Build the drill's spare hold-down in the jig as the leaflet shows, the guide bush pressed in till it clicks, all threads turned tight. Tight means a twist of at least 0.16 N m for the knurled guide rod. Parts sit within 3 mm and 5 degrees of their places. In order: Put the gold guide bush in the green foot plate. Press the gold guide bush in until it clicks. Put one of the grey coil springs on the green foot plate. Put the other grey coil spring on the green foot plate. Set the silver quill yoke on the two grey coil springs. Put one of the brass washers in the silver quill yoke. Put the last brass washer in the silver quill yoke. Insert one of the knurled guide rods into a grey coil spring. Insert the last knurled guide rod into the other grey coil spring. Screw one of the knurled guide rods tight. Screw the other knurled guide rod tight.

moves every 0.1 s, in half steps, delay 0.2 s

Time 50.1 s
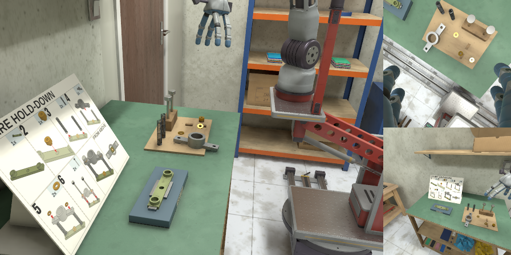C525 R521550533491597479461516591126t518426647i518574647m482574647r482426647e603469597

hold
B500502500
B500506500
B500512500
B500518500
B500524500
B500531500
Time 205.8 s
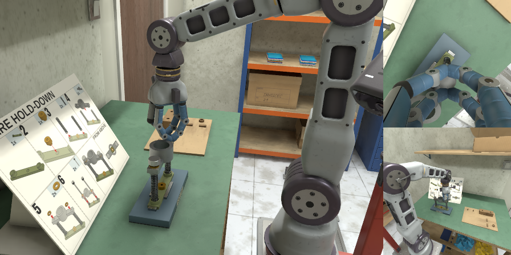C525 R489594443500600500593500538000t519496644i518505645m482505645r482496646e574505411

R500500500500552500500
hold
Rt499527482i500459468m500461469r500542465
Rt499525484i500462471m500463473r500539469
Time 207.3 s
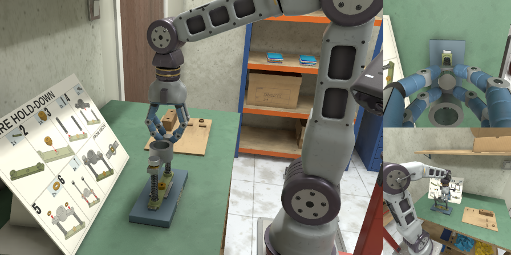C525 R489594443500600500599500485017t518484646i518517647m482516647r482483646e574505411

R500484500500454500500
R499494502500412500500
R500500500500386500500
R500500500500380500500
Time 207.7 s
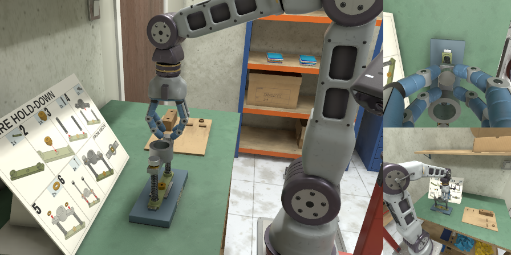C525 R489591443500600500600500497016t518484646i518516647m482516646r482484646e575505411

R500500500500378500500
R500500500498378499500
R500500500498380499500
R500500500500380500500
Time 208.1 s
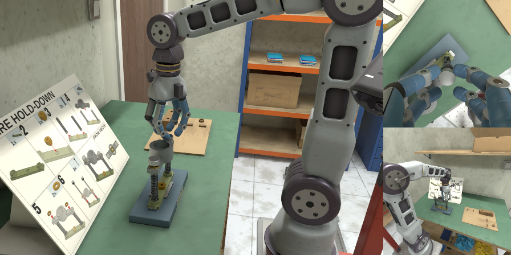C525 R489591443500600500571500570016t518484646i518516647m482516646r482484646e575505411

R500500500500380500500
R500500500500380500500
R500500500498380499500
R500500500498378499500
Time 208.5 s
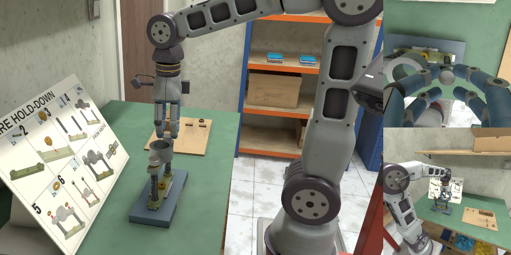C525 R489591443500600500496500600016t518484646i518516647m482516646r482484646e575505411

R500500500498378499500
R500500500500380500500
R500500500499380502500
R500500500500380500500
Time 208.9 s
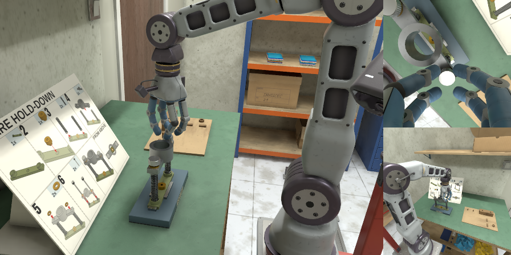C525 R489591443500600500423500563016t518484646i518516647m482516646r482484646e575505411

R500500500498380499500
R500500500498380499500
R499500502500378500500
R500500500500378500500
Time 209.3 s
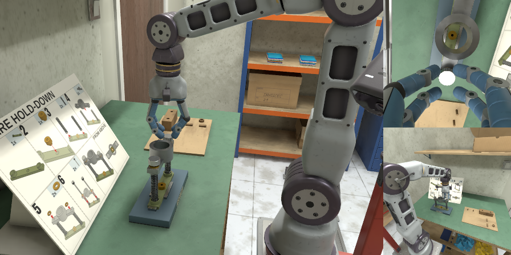C525 R489591443500600500401500486016t518484646i518516647m482516646r482484646e575505411

R500500500500380500500
R500500500498380499500
R500500500500380500500
R500500500500380500500
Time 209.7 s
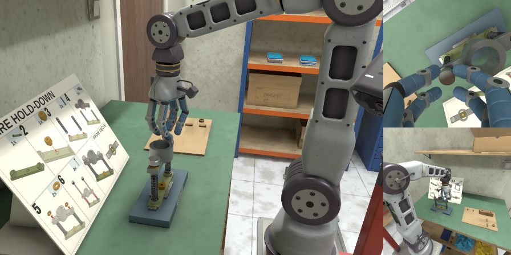C525 R489591443500600500453500412016t518484646i518516647m482516646r482484646e575505411

R500500500500380500500
R500500500500378500500
R500500500500378500500
R500502500500386500500
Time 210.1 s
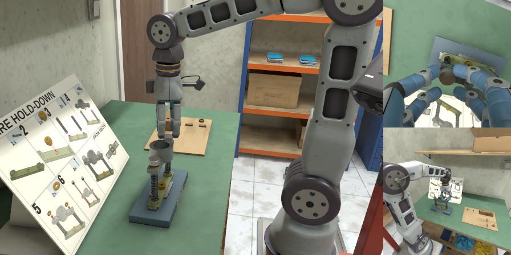C525 R489591443500600500524500403016t518484646i518516647m482516646r482484646e575505411

R500510500500426500500
R501516498
R500514500
R500506500500500500500t500501500i500498500m500499500r500501500
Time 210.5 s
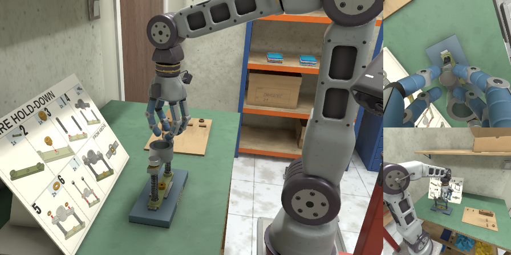C525 R489592443500600500583500444016t518484646i518516647m482516646r482484646e575505411

Rt500505500i500495500m500495500r500505500
hold
Rt500505500i500495500m500495500r500505500
Rt500505500i500495500m500495500r500505500
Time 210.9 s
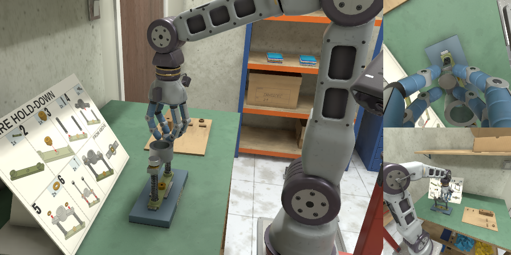C525 R489593443500600500584501446013t518485646i518514647m482515646r482485646e574505411

Rt500505500i500495500m500495500r500505500
Rt500505500i500495500m500495500r500505500
Rt500505500i500495500m500495500r500505500
Rt500513493i500480490m500480490r500520490
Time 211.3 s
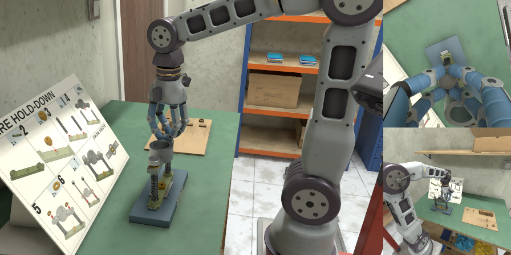C525 R489593443500600500584501446002t518491647i518509647m482509647r482491647e574505411

Rt500526484i500463475m500463475r500537475
R500500500500508500500t500535474i500453459m500453460r500546460
R500500500500546500500t500531478i500456464m500457465r500542465
R500500500500590500500t499525484i500462473m500464474r500535474
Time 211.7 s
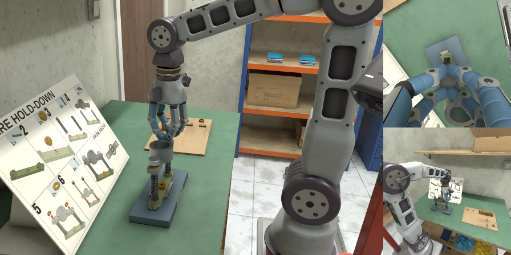C525 R489593443500600500584500446000t519496646i518506647m482506646r482495646e574505411

R500500500500614500500t499523486i500464476m500466477r500534477
R499500502500620500500t499526483i500460471m500462472r500537472
R499500502500620500500t500529480i500457465m500459467r500541467
R500500500500622500500t500531477i500454460m500456462r500544462
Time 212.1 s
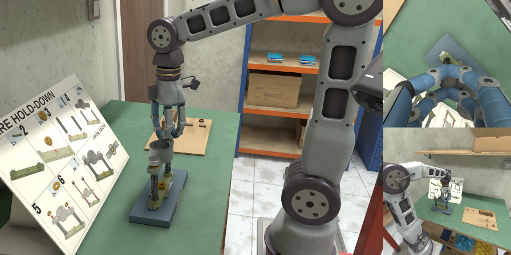C525 R489593443500600500547500412000t519497645i518506647m482505646r482496646e574505411

R500500500500622500500
R500500500500622500500t499531477
R500500500500620500500
R500500500500620500500
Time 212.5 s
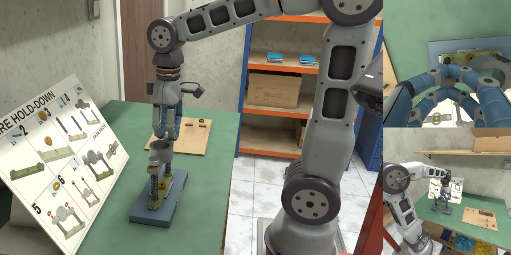C525 R489593443500600500466500406000t519497645i518506646m482505646r482496646e574505411

R500500500500620500500
R500500500500622500500
R500500500500622500500
R500500500500620500500
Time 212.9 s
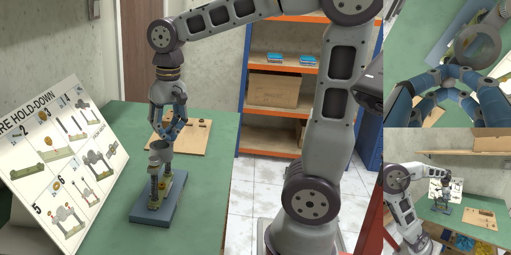C525 R489594443500600500408500462000t519497645i518506646m482505646r482496646e574505411

R500500500500620500500
R500500500500622500500
R500500500500622500500
R500500500501620498500
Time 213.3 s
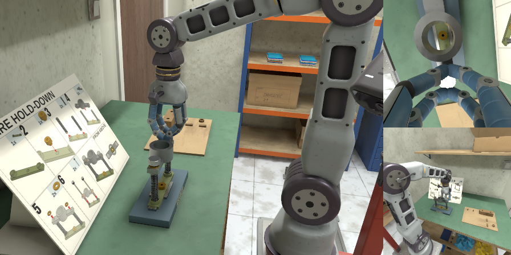C525 R489594443500600500410500543000t519497645i518506646m482505646r482496646e574505411

R500500500503620499500
R500500500502620501500
R500500500502622501500
R500500500500622500500
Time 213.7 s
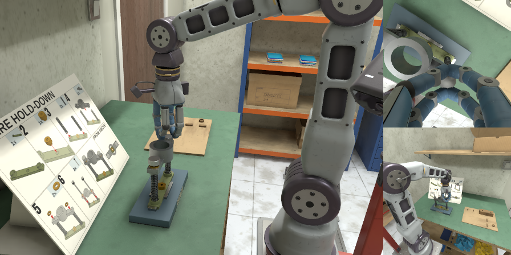C525 R489594443500600500472500596000t519497645i518506646m482505646r482496646e574505411

R498500499500622500500
R500500500500620500500
R500500500500620500500
R500500500500620500500
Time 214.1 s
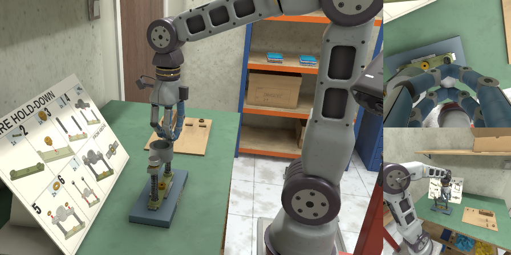C525 R489594443500600500553500585000t519497645i518506646m482505646r482496646e574505411

R500500500502622501500
R500500500503614499500
R500500500500574500500
R499500502500532500500
